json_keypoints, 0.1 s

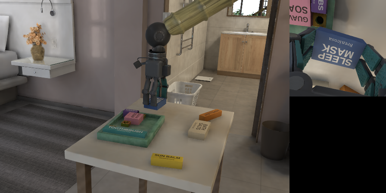R 835 -227 79, 0 0 -100, -4 -100 0, 81. Camera 465 686 394, 39 -87 -30, -91 -42 3
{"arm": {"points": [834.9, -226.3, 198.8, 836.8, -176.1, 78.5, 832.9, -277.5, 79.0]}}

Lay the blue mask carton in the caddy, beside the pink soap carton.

{"arm": {"points": [826.3, -172.9, 193.4, 821.6, -124.2, 73.3, 830.6, -221.9, 73.5]}}
